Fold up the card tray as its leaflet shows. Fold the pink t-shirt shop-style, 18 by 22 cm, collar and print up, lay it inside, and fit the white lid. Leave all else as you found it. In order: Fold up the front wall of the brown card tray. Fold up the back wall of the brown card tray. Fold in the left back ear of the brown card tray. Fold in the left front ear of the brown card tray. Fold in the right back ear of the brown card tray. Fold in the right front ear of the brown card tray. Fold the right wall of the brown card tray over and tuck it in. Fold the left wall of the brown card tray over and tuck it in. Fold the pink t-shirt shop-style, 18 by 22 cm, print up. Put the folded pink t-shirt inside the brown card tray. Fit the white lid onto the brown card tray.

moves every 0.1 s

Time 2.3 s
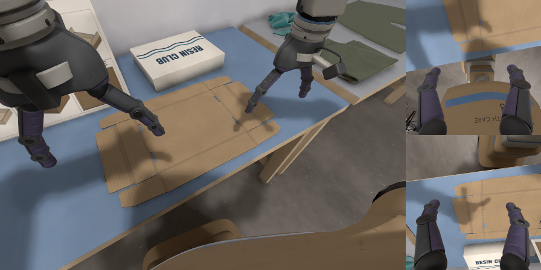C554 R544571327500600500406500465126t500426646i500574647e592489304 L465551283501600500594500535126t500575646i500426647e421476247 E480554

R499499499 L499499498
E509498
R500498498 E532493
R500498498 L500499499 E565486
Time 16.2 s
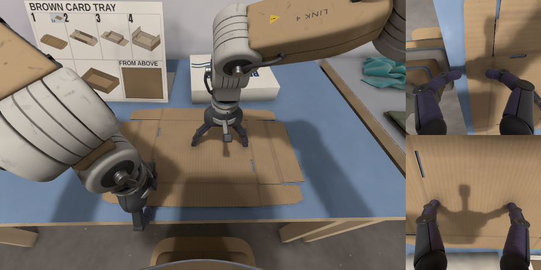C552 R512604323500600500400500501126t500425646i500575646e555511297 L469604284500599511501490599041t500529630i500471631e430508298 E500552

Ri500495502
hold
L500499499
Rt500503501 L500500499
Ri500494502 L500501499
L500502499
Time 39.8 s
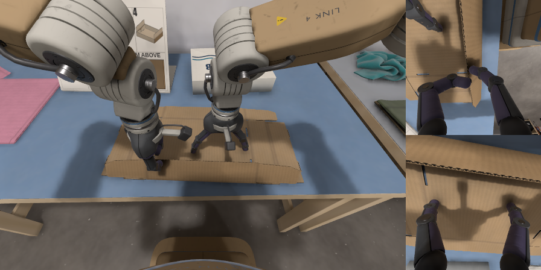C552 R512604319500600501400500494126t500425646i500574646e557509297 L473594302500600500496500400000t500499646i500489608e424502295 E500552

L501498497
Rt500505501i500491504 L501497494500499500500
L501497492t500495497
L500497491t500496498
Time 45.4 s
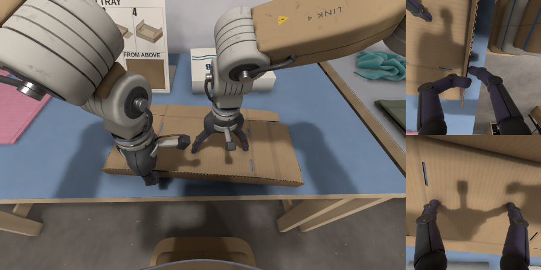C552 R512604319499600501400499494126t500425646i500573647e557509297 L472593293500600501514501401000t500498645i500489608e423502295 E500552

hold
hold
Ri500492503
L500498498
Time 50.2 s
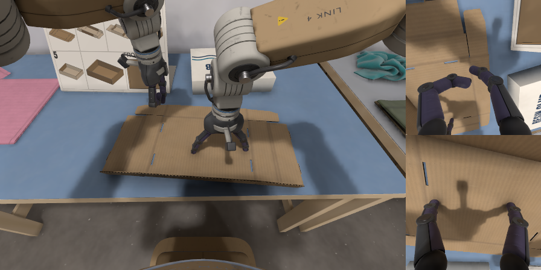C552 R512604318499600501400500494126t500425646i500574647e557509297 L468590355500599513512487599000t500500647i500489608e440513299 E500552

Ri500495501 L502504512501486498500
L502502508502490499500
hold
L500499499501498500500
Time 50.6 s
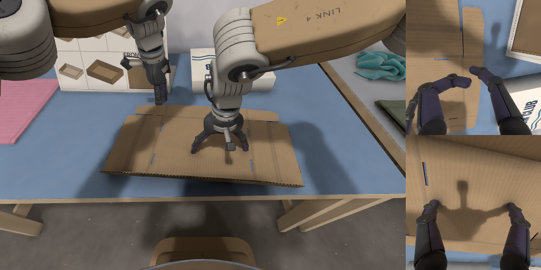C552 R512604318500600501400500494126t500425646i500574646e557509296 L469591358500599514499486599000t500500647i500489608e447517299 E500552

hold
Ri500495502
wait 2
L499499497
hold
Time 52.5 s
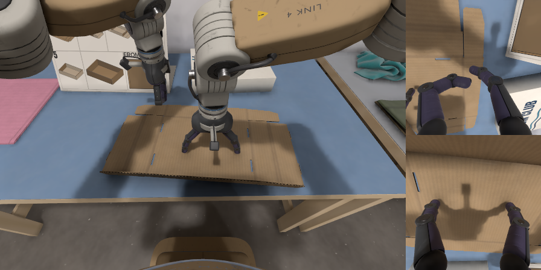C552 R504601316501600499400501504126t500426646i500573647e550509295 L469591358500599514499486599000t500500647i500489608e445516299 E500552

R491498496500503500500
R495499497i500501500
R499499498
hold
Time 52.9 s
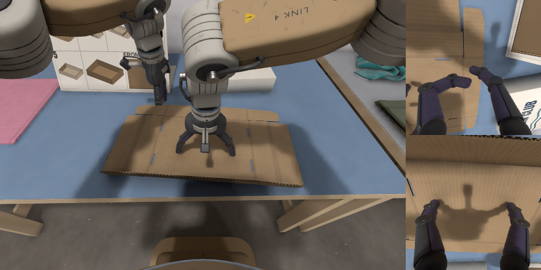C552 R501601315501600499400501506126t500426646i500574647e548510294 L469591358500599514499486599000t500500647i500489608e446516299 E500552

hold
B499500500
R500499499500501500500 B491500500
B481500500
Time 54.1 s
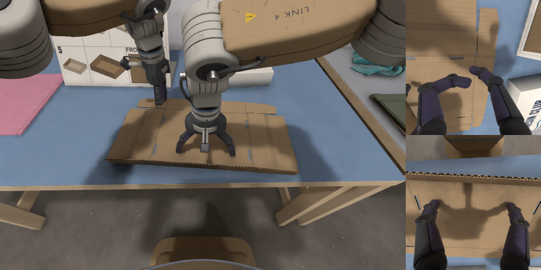C552 R501601315501600499400501507126t500426646i500574647e548510294 L469591358500599514499486599000t500500647i500489608e445516299 E500552

hold
R500500497 L500499498
R499501493
R499502490501499501500
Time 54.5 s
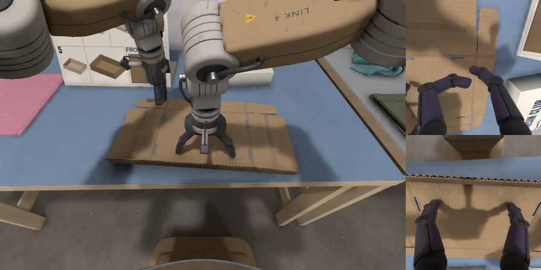C552 R501601314501600499400501507126t500426646i500574647e548510294 L469591358500599514499486599000t500500647i500489608e446516299 E500552

R498503488
R499503487
R499502486500499500500
R500500486
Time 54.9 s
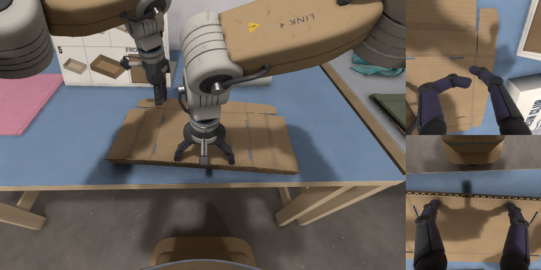C552 R500603309500600500400500506126t500426646i500574647e549511295 L469591358500599514499486599000t500500647i500489608e446516299 E500552

R500499486500499500500
R501499486500499500500
R501499485500498500500
R500499485
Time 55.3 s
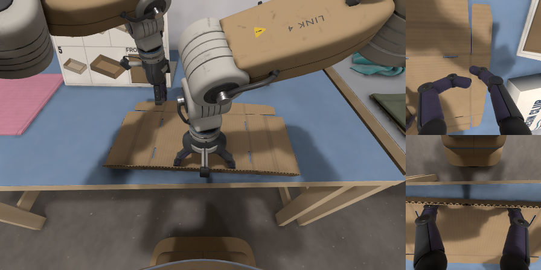C552 R500603303500600500400500504126t500426646i500574647e550510295 L469591358500599514499486599000t500500647i500489608e446516299 E500552

R500499486500499500500
R501499486
R501499485499499500500
R501499486500498500500
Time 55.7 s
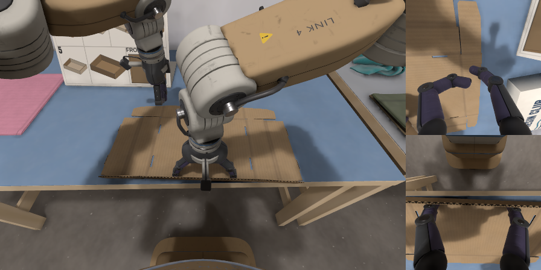C552 R500603297500600500400500503126t500426646i500574647e550510295 L469591358500599514499486599000t500500647i500489608e446516299 E500552

R500499486
R500499486500499500500
R501499486
R501499486499499500500
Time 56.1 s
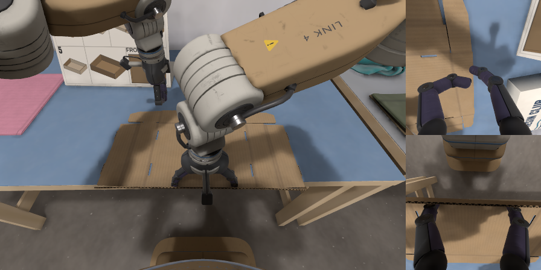C552 R501603292500600501400500501126t500426646i500574647e549510295 L469591358500599514499486599000t500500647i500489608e446516299 E500552

R500499486e498497498
R500499488500499500500e497497498
R501498492
R501499495
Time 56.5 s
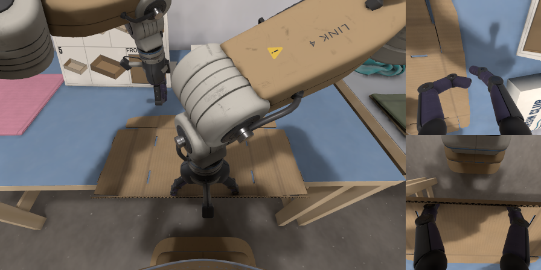C552 R501603287500600500400500500126t500426646i500574647e548509294 L469591358500599514499486599000t500500647i500489608e446516299 E500552

hold
R500499499
hold
hold
L500501497
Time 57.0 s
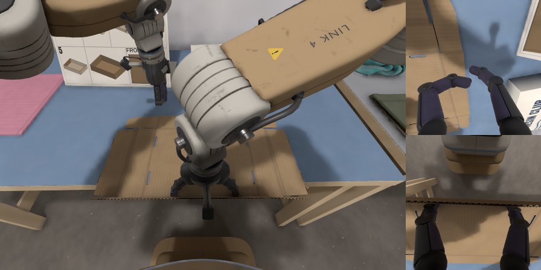C552 R500603287500600500400500500126t500426646i500574647e548509294 L469591358500599514499486599000t500500647i500489608e446516299 E500552

L501503497
R500500499 L502506497
L502507497
L502508497
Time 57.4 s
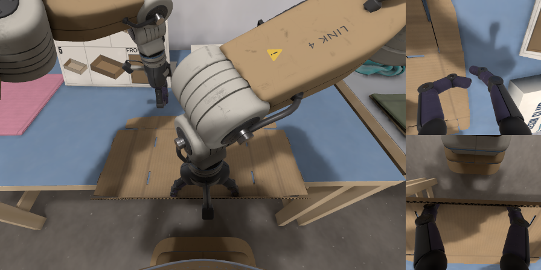C552 R500604287500600500400500500126t500426646i500574647e548509294 L470594358500599514499486599000t500500647i500489608e445518299 E500552

R500500499 L502509498
L503509498
R501500499 L503508497
R501500499 L502508497
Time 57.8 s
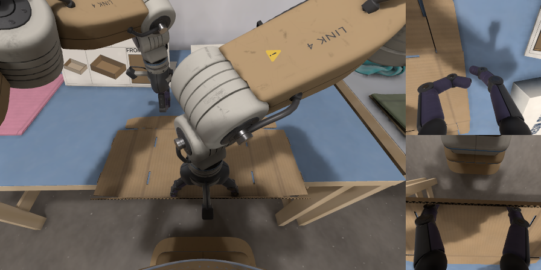C552 R500604287500600500400500500126t500426646i500574647e548510294 L471598358500599514499486599000t500500647i500489608e446520300 E500552

R500501499 L502508497
R500501499 L502508498
Rt500499500 L502508497
R500500499 L502507497
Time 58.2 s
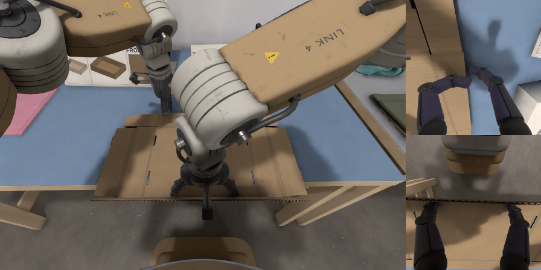C552 R500604287500600500400500500126t500425646i500574647e548510294 L472602358500599514499486599000t500500647i500489608e446523300 E500552

Ri500499500 L501504498
L501501498
R501500499
Rt500501500
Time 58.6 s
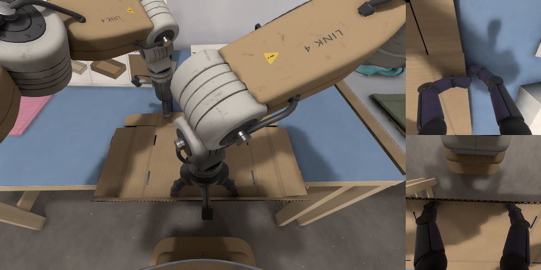C552 R500605287500600500400500500126t500425646i500574646e548510294 L472604357500599514499486599000t500500647i500489608e447524300 E500552

hold
hold
Rt500500501 L499499498500501500500
L499499497499501500500
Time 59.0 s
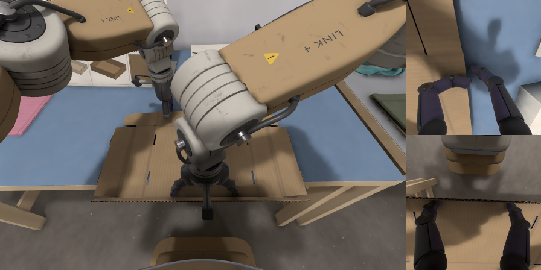C552 R500605287500600500400500500126t500425646i500574646e548510294 L472604358500599514499486599000t500500647i500489608e447524300 E500552

L499499497498500500500
L500499496497500500500
L500499496497500500500
L500499495497500500500
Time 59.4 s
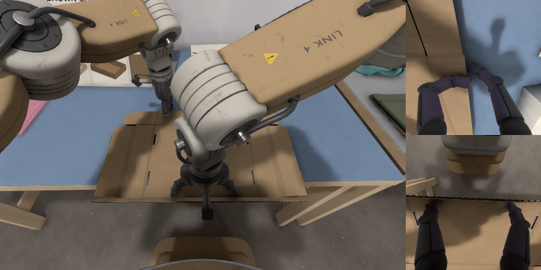C552 R500605287500600500400500500126t500425647i500574646e548510294 L472604357500599510499490599000t500500647i500489608e450525300 E500552

Rt500500499 L499499494
L499499493499500500500
R500499499 L499498492499500500500
L500498491
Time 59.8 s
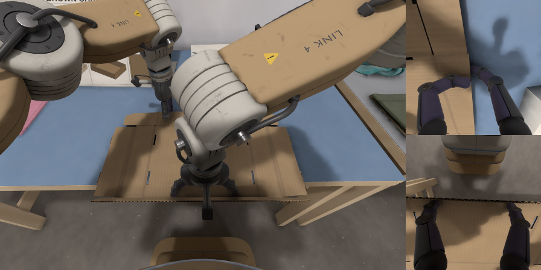C552 R500605287500600500400500500126t500425646i500574646e548510294 L472604355500600508500492600000t500500647i500489608e450525300 E500552

L500499491499500500500
L499499492498500500500e498497501
Rt500501500 L499499493
L499498494
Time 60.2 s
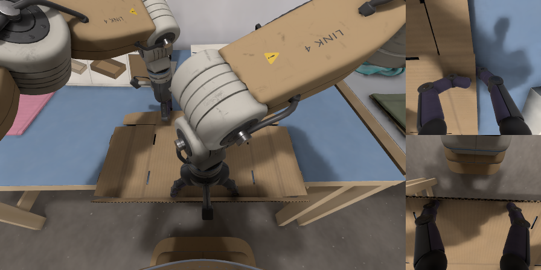C552 R500605287500600500400500500126t500425646i500574646e548510294 L472604353500600506500494600000t500500647i500489608e447523300 E500552

hold
L500499497
Lt500500499
hold
hold
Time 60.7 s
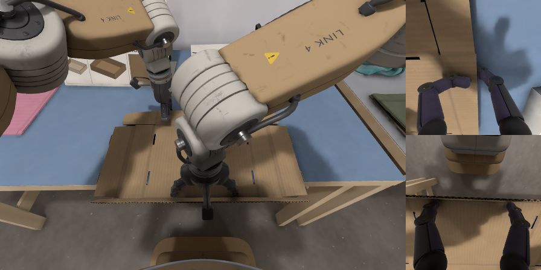C552 R500605287500600500400500500126t500426646i500574646e548510294 L472604352500600506500494600000t500500646i500489608e447522300 E500552

R500495499
R501492501
R502489504t500499500
R503488508
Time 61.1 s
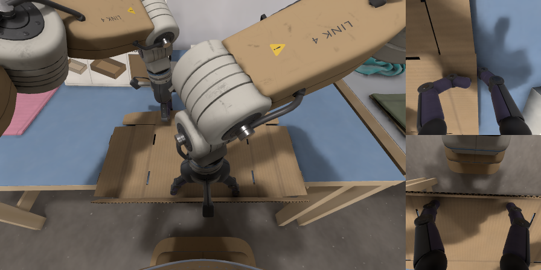C552 R501602288499600500400499500126t500426646i500574646e549508294 L472604352500600506500494600000t500500646i500489608e447522300 E500552

R505490511
R506493513
R506496515
R506497515
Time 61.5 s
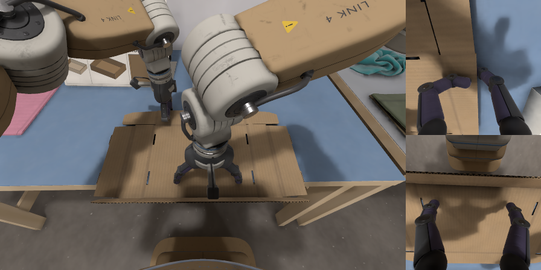C552 R503599294499600500400499500126t500425646i500574646e552507294 L472604352500600506500494600000t500500646i500489608e447522300 E500552

R506498515
R506498515
R507499516
R507499516
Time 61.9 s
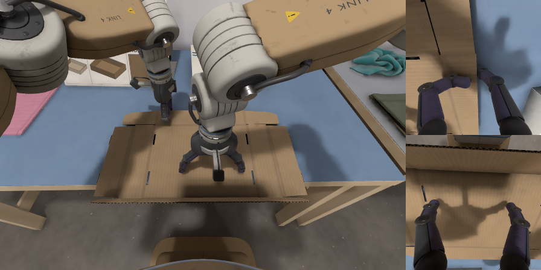C552 R505599301500600500400500500126t500425646i500574646e555507295 L472604352500600506500494600000t500500646i500489608e447522300 E500552

R506499516
R506499515
R505500514
R504502514
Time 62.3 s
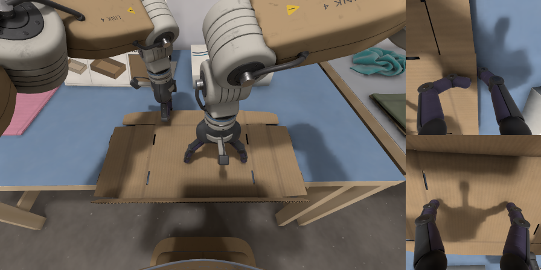C552 R508599308499600500400499499126t500425646i500574646e557508296 L472604352500600506500494600000t500500646i500489608e447522300 E500552

R503505513
R503507511
R502508506e496504501
R501507502
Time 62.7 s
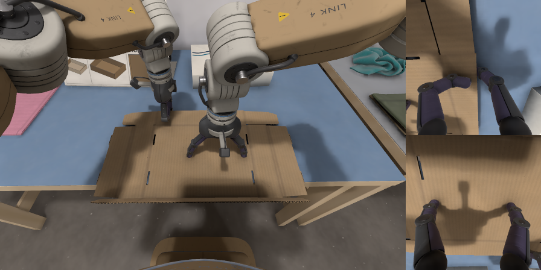C552 R509602313500600500400500500126t500425645i500574646e556510296 L472604352500600506500494600000t500500646i500489608e447522300 E500552

hold
Rt500501501 Lt500499500
hold
R500502499 Lt500498500
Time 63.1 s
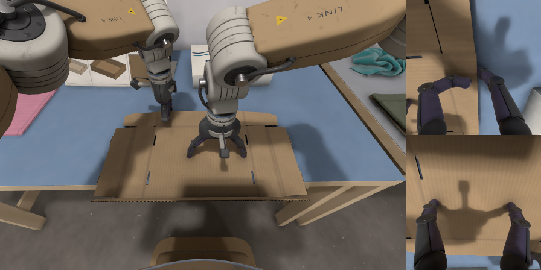C552 R509603313500600500400500500126t500425646i500574646e556510296 L472604352500600506500494600000t500501647i500489608e447523300 E500552

Rt500502501
R500504499 Lt500497499
R500506499500500500500
R500506499
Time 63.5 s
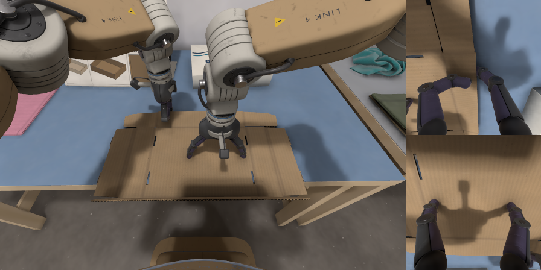C552 R509604313500600500400500499126t500424646i500574646e556510297 L472604352500600506500494600000t500501647i500489608e447523300 E500552

R501506499t500503501
R501506499i500499501 Lt500497498
R501507499
R500507499t500503501 Lt500496498
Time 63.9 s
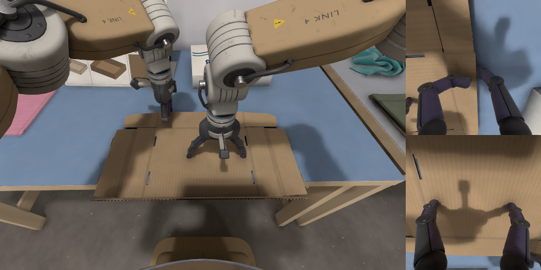C552 R509604314500600500400500499126t500425646i500575646e556510297 L472604352500600506500494600000t500501647i500489608e447523300 E500552

R500507499 Lt500496498
R500507499
hold
Rt500504501 Lt500495497
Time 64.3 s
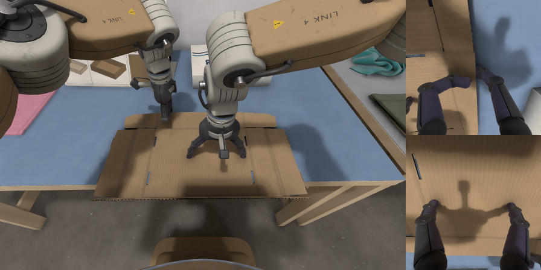C552 R509604314500600500400500499126t500424645i500575646e556511297 L472604352500600506500494600000t500501647i500489608e447523300 E500552

Rt500504502i500498501
hold
Rt500505502
Rt500505502 Lt500495498
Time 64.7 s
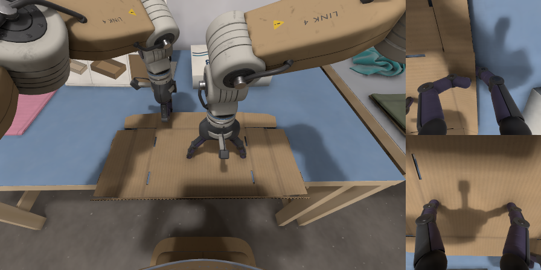C552 R509604314500600500400500499126t500425646i500575646e556511297 L472604352500600506500494600000t500501646i500489608e447523300 E500552

R500507499
Rt500505502 L500495497
R500507499 L500494497499500500500
Rt500506502 L500492497497499500500
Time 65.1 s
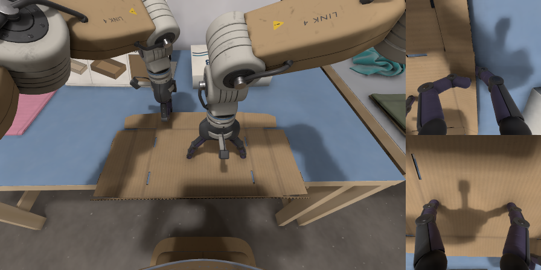C552 R509604314500600500400500499126t500424646i500575646e556511297 L472604352500600504500496600000t500501647i500489608e448523300 E500552

Ri500497502 L500490495497499500500
R500508499 L501488494497500500500t500495497e508496497
Rt500506503 L500488494e505495497
L500489493499500500500e501494497
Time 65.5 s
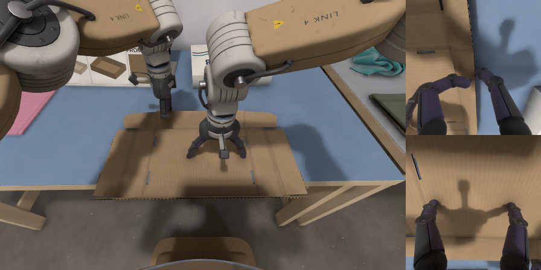C552 R509604314500600500400500499126t500425646i500575647e556511297 L472600350500600500499500600000t500500647i500489608e451522299 E500552

L499490493499500500500t500494497e497492499
Rt500507503i500496501 L499491492t500494496
L500490492
R501507499 L500491491
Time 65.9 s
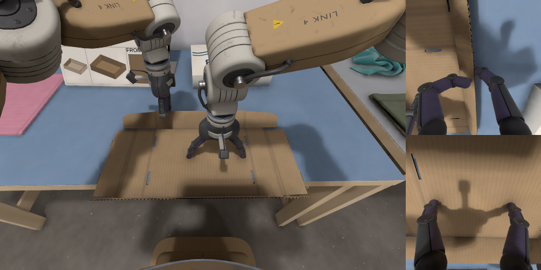C552 R509604314500600500400500499126t500424646i500575646e556511297 L472597348500600500499500600000t500502647i500489608e448518299 E500552

R501507499i500496501 L500491491t500492495
R501508499t500507502 L500491491t500491495
Rt500507502 L500492490
Ri500495502 L500493489t500490495
